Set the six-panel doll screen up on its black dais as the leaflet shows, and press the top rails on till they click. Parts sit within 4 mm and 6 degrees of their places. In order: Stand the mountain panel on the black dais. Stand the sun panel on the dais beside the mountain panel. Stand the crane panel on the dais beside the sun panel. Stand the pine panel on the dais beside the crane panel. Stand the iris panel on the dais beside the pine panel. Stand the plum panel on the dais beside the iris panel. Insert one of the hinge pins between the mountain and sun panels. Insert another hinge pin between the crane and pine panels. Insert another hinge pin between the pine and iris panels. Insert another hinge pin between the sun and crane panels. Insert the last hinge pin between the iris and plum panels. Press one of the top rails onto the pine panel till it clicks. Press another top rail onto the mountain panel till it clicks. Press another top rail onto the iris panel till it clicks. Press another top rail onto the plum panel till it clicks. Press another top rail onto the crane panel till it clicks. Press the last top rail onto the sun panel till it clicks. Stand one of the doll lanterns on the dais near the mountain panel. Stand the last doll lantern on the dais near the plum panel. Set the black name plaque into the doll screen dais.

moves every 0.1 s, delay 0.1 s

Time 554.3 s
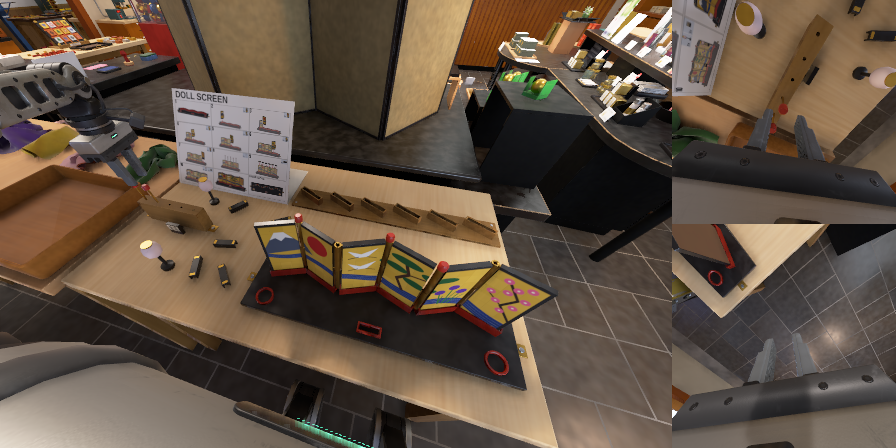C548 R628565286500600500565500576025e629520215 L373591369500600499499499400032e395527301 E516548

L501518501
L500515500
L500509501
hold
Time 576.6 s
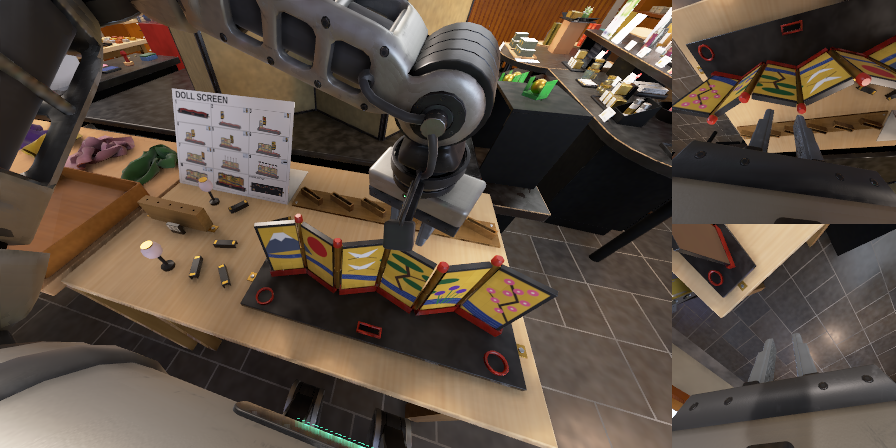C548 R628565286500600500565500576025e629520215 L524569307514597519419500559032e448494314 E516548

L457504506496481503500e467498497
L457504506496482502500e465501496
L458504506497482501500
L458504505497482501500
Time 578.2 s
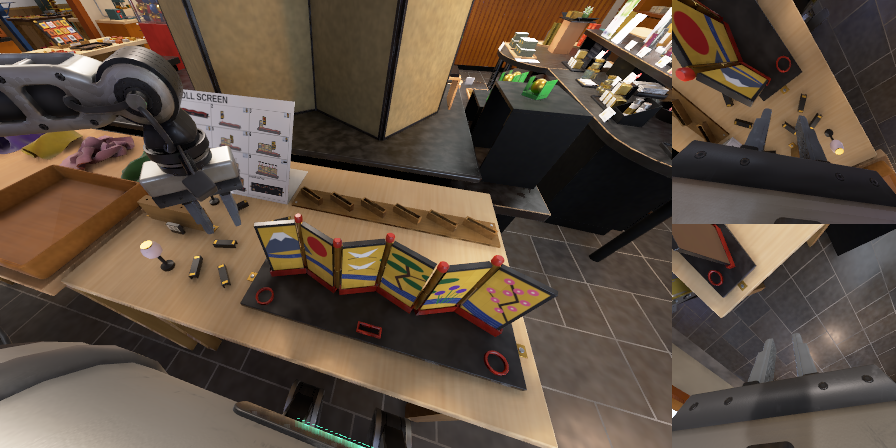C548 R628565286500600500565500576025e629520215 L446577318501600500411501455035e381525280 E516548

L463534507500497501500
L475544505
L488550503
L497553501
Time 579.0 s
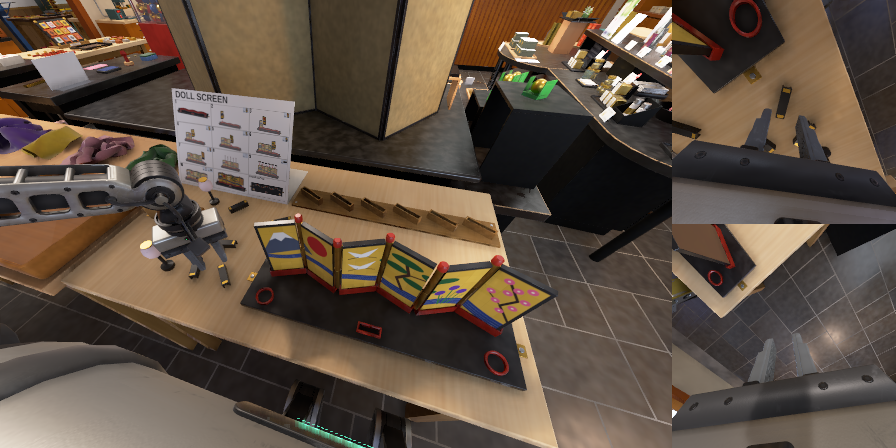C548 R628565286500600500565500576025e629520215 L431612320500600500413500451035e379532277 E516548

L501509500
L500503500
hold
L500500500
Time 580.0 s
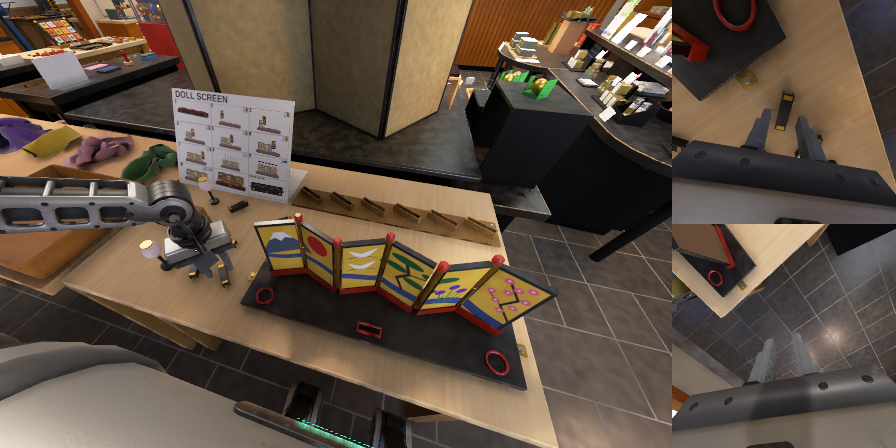C548 R628564286500600500565500576025e629519215 L432621320500600500413500451035e381532282 E516548

Re500499500 L500512500e502505503
L500510500
L500506500
L500502501
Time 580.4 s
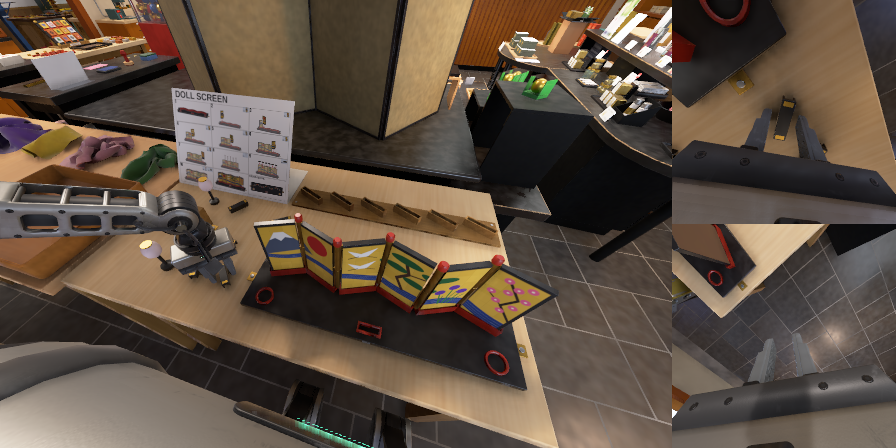C548 R628565286500600500565500576025e629519215 L432626320500600500413500451035e382534283 E516548

hold
L500500500500500500465
hold
hold
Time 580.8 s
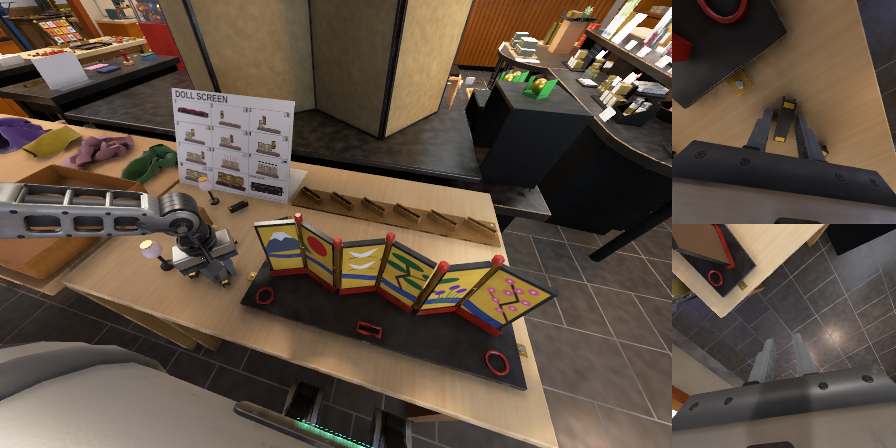C548 R628565286500600500565500576025e629519215 L432627320500600500413500451016e382534283 E516548

hold
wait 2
L500488500
L500474500500499500500
L500459500500498500500
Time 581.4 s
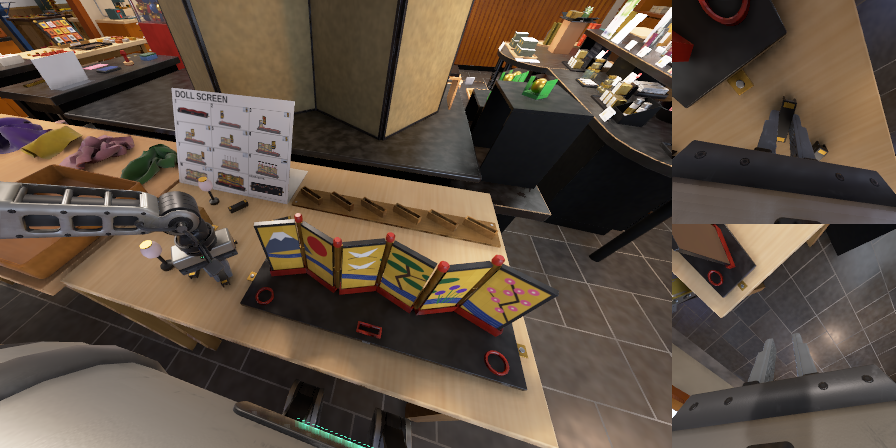C548 R628565286500600500565500576025e629519215 L432623320500600500413500451016e381533281 E516548

L500450500500497500500
L500446500500496500500
L500445499499496500500
L500445499499495500500
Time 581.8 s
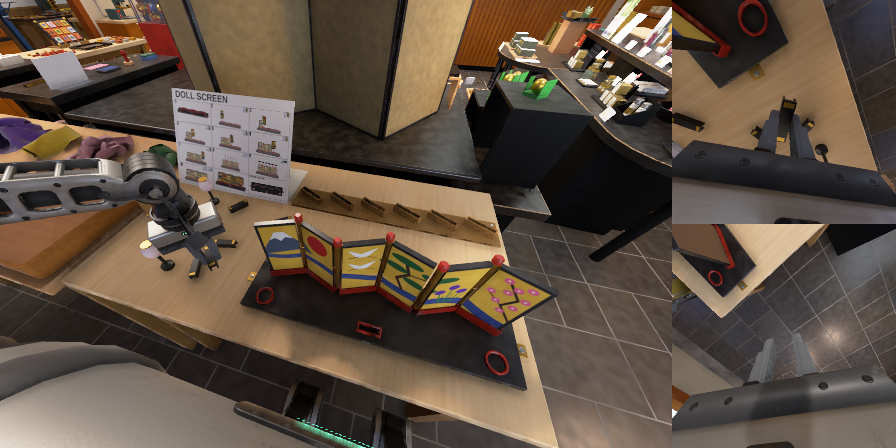C548 R628565286500600500565500576025e629519215 L432601320500600501415501447016e378532273 E516548

L503446500500495500500
L514449501500495500500
L527455502499495500500
L539466503499495500500e518480537
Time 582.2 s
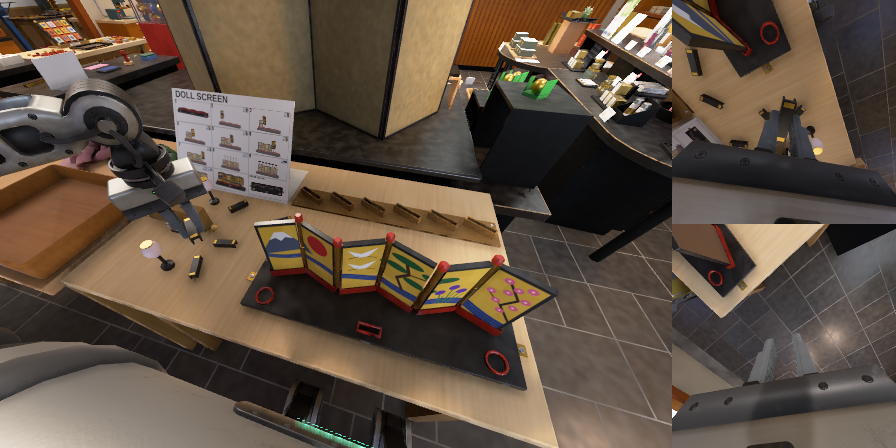C547 R628564286500600500565500576025e629519215 L436578320500600501419501441016e380529278 E516548

L545476504500496500500
L542485503500496500500
L539491502500496500500
L543491502500496499500
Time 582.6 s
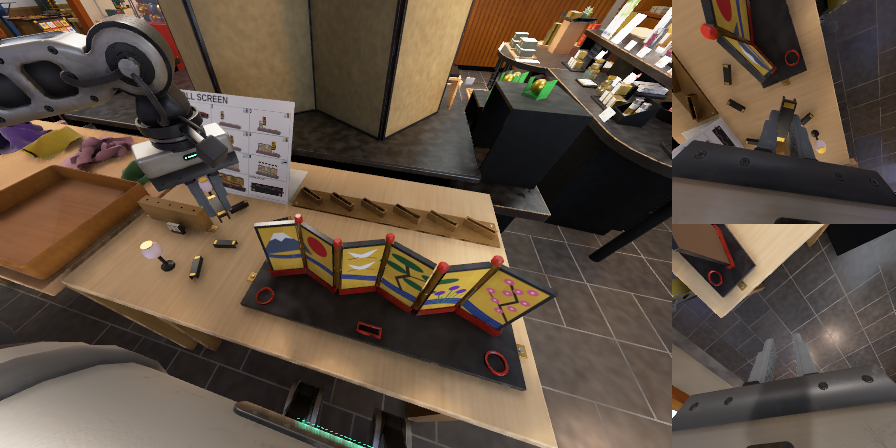C548 R628565286500600500565500576025e629519215 L453569321500600500423500436016e389521294 E516548

L550489501500496499500
L554489498500495499500e541479533
L554489496500495500500
L554488494500495500500
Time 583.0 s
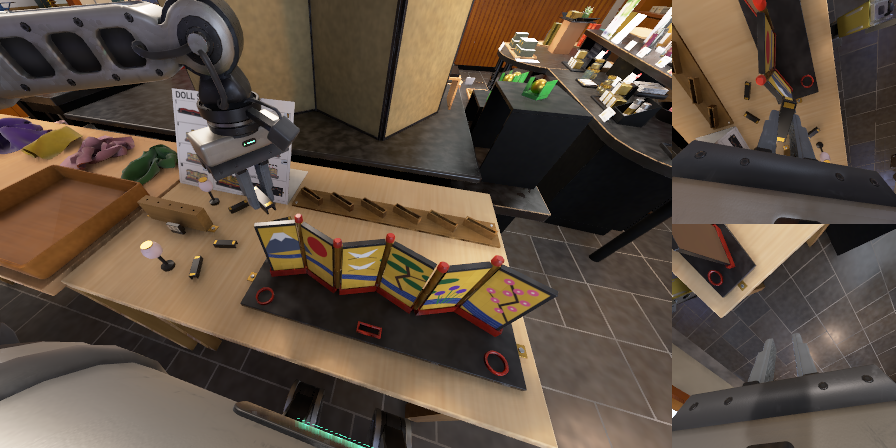C548 R628565286500600499565500576025e629519215 L475565321500600500428500431016e407512308 E516548

L554488491500495499500
L553489489500496499500
L552489487500496499500e550484512
L550489485500496499500e549483507
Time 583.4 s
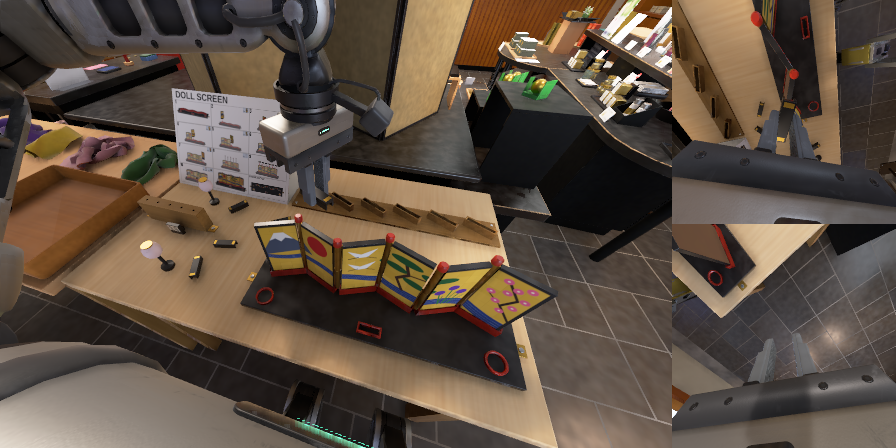C548 R628565286500600500565500576025e629519215 L496560318500600500432500426016e424508315 E516548

L548489483500496500500
L544492483500496500500
L541496483500497499500
L540505483
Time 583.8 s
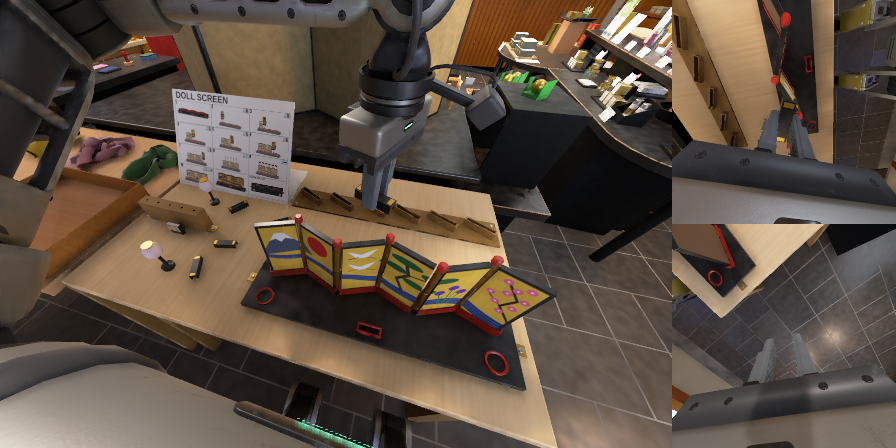C548 R628565286500600500565500576025e629519215 L519556310500600500438500422016e449501317 E516548

L538517484500499500500
L526531489
L513539495e515513502
L504534498e506512503
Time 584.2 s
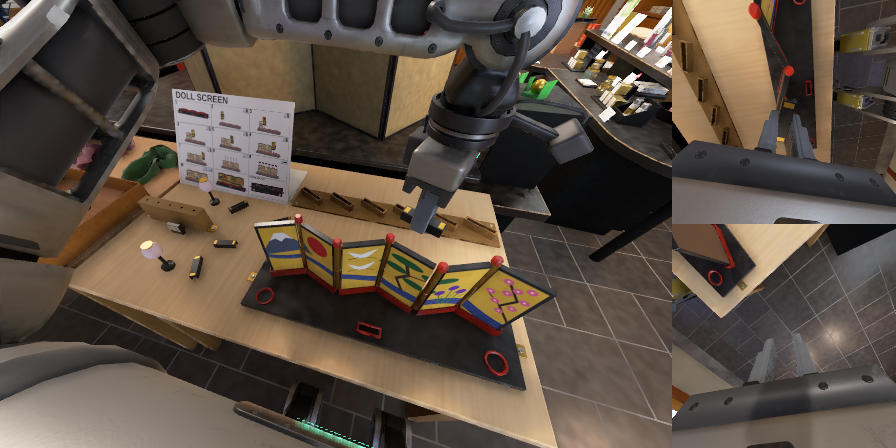C547 R628565286500600500565500576025e628520215 L532565304499600500439499421016e462505317 E516548

L501524499
L500514500
L499507501
hold
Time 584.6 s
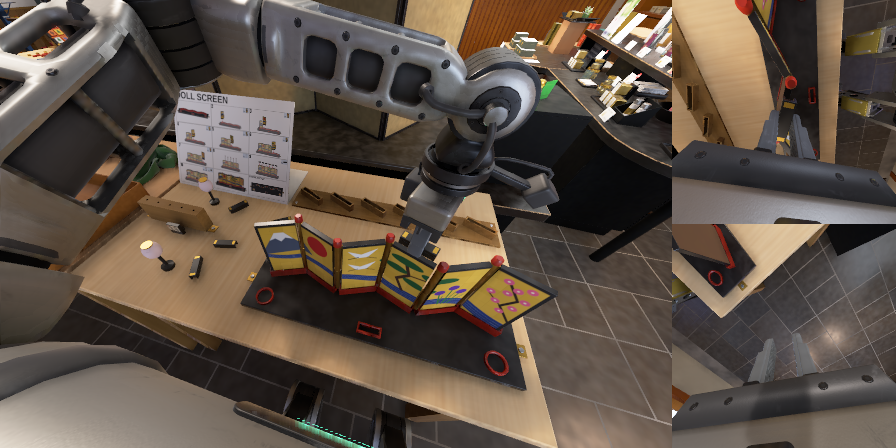C548 R628565286500600500565500576025e629519215 L533575304500600500439500421016e463508318 E516548

L500500500
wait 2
L500504500
L501508500501501500500
L501509500
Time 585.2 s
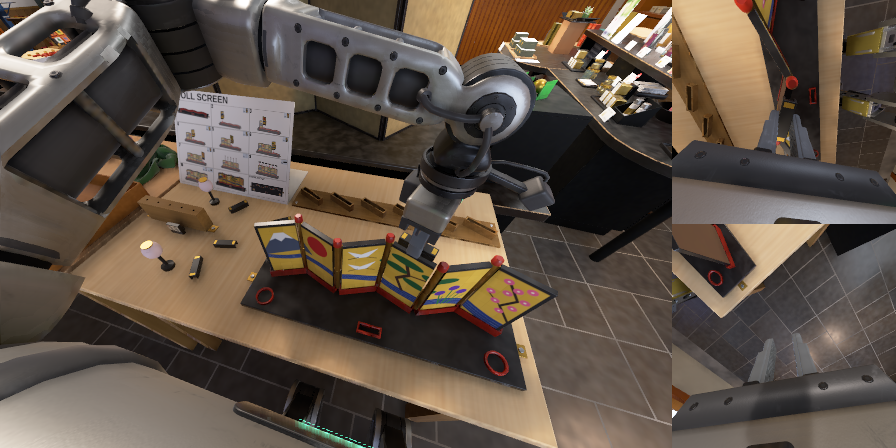C548 R628565286500600500565500576025e629519215 L533576304500600500439500421016e464509318 E516548

L500508501
L500509501
L500510500
L500512500
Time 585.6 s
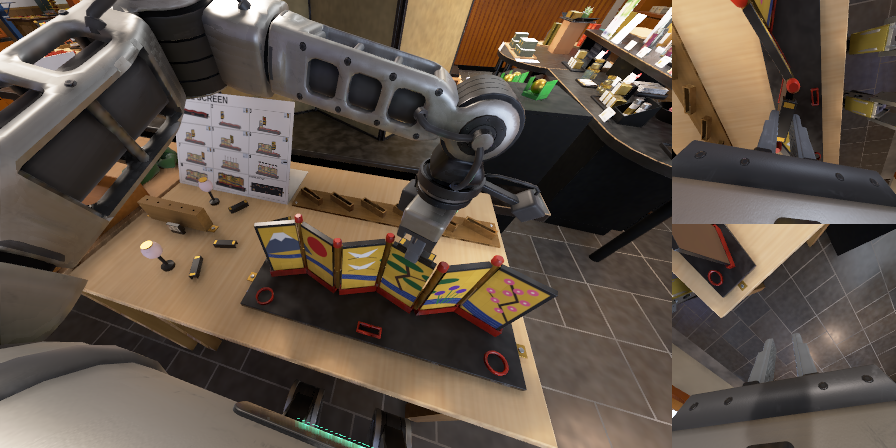C548 R628565286500600500565500576025e629519215 L533579304500600501438501422016e464510319 E516548

L500512500
L500511500
hold
hold
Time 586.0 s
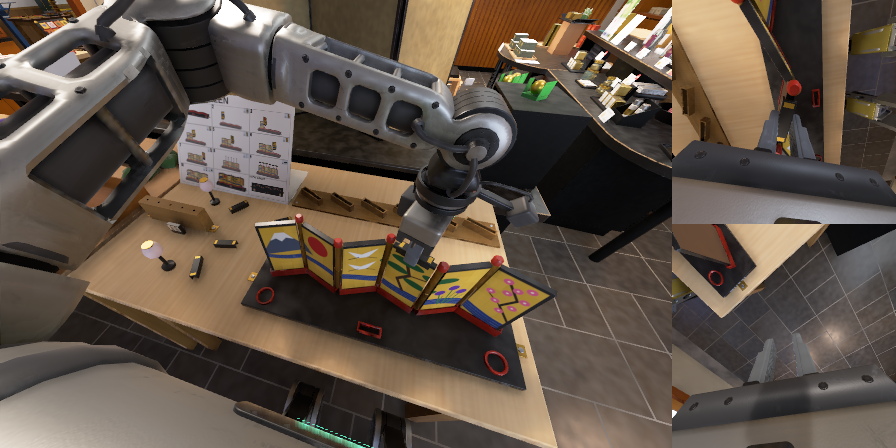C547 R628565286500600500565500576025e629520215 L534581305500600501438501422016e465512319 E516548

hold
L500505499500500500500
L500501500500500499515
L501500500
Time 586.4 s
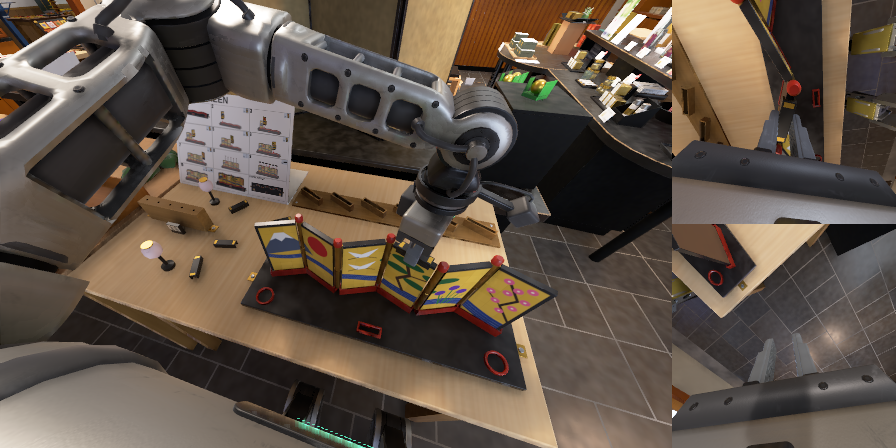C547 R628565286500600500565500576025e629519215 L534581304501600501438501422016e464511319 E516548

hold
hold
L500497500
L500487500
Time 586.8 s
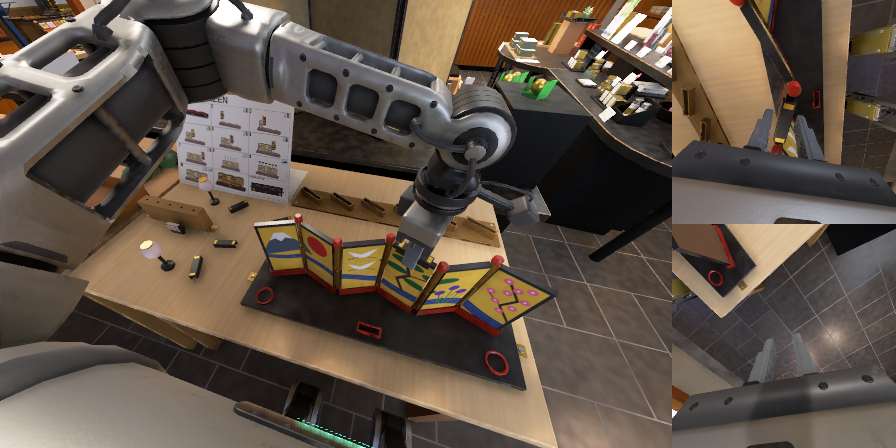C548 R628565286500600500565500576025e629519215 L534581304501600501438502421031e464511319 E516548

L498476501
L492471507500498500500
L485472514500495500500
L474483523500494500500
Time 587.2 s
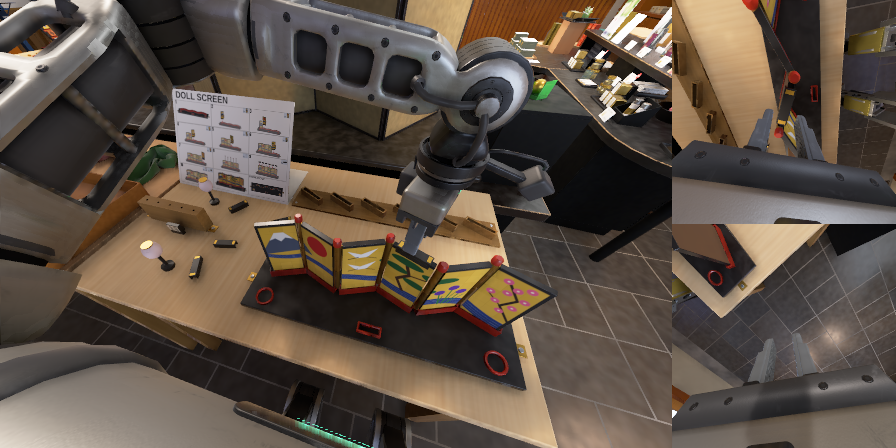C548 R628565286500600500565500576025e629519215 L530569307501600501441502419031e459506318 E516548

L466496530500494500500
L465505530499493501500
L468510527500493501500e469505501
L467514527500493500500e468505499
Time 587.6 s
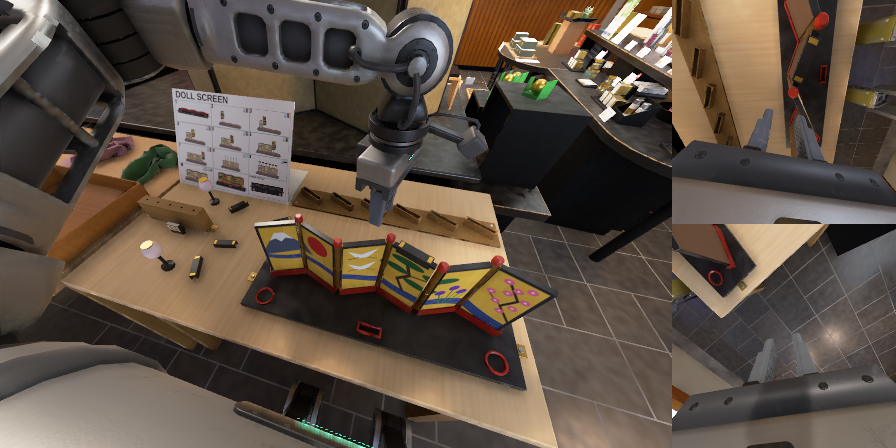C548 R628565286500600500565500576025e629519215 L516570319501600501449501414031e444508319 E516548

L463515529500493500503
L459516529500492500500
L456517527500491501500
L455517525500490501500
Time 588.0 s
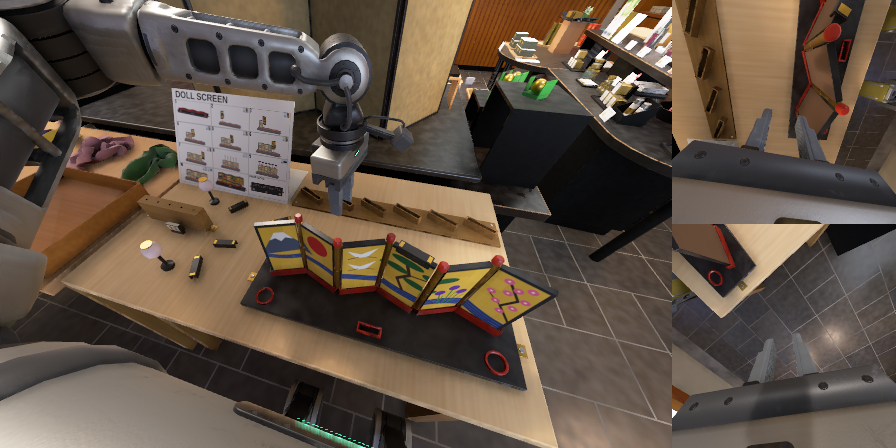C548 R628565286500600500565500576025e629519215 L501576330501600501459501409034e432511319 E516548

L454517523500491500500
L453518521500491500500
L452518518500491500500
L451517515500491500500e468507483
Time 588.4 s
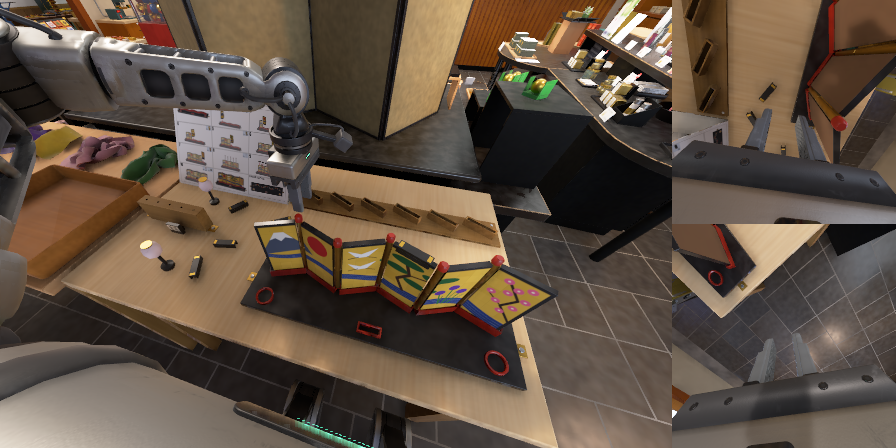C548 R628565286500600500565500576025e629519215 L478585341501600500473501404034e412518313 E516548

L450517512500491500500e469507481
L449517509500492501500
L449517507500492501500
L454515504500493500500
